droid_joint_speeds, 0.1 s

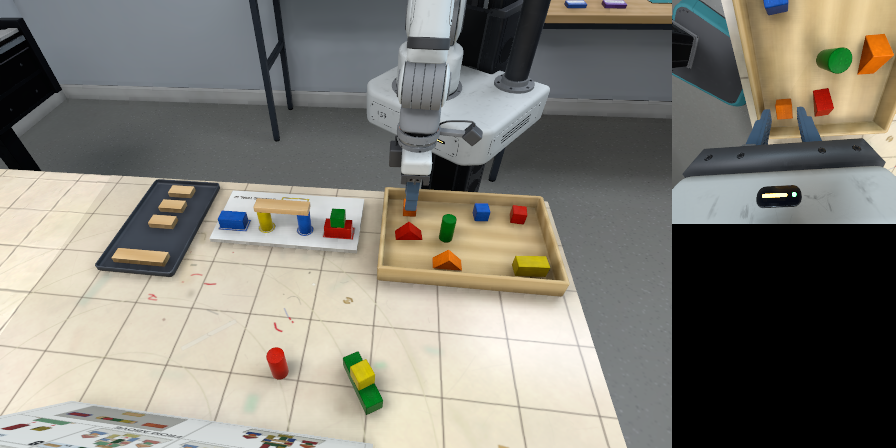R joints -33 23 137 0 20 85, 355 192 50, -1 0 -100, 79 62 -1, 37. Torso joints 437. Base. Camera 847 526 566, -47 -53 -71, -72 70 -4

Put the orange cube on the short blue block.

[0.01, 0.16, -0.03, 0.00, -0.13, -0.01, 0.67, 0.000, 0.000, 0.000, 0.00]
